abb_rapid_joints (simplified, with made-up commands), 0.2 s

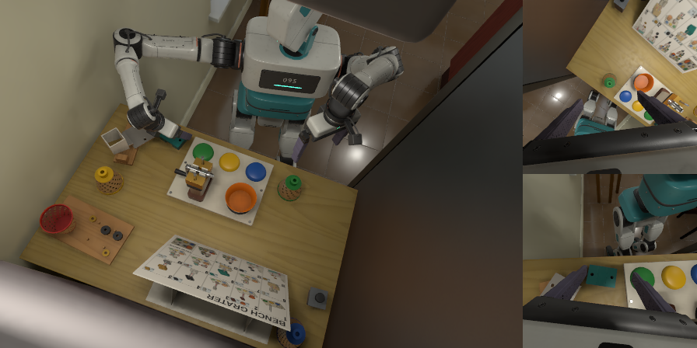R joints 137 78 -129 104 -57 111 56, 291 -385 97, -41 22 -89, 46 89 1, 106. L joints 143 0 -120 43 -35 112 -110, 461 60 359, 0 0 -100, 50 -87 0, 128. Torso joints 329. Base. Camera 923 -182 1171, -41 10 -91, -5 99 13
T_ROB_R: MoveAbsJ [136.8,77.8,-128.9,103.9,-56.8,111.4,55.8], v10, fine, tool0;
T_ROB_R: g_MoveTo 106.1;
T_ROB_L: MoveAbsJ [142.9,0.3,-119.7,43.1,-34.5,112.3,-110.2], v10, fine, tool0;
T_ROB_L: g_MoveTo 128.0;
Set_torso [329.5];
Set_base [0.0,0.0,0.0];

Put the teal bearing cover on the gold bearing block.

T_ROB_R: MoveAbsJ [134.3,80.8,-129.7,104.2,-60.5,110.2,53.7], v200, fine, tool0;
Set_base [0.2,0.0,0.0];
